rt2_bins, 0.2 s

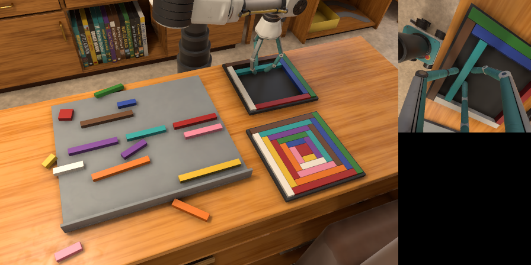R 354 121 21, 0 -1 -100, 100 -3 0, 35, tips 0 -23 199, 21 12 199, -20 12 200. Base. Camera 1135 -414 776, -58 24 -78, 33 94 4

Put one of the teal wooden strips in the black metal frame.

0 129 128 130 130 145 128 206 128 129 128 128 128 128 128 128 128 128 128 128
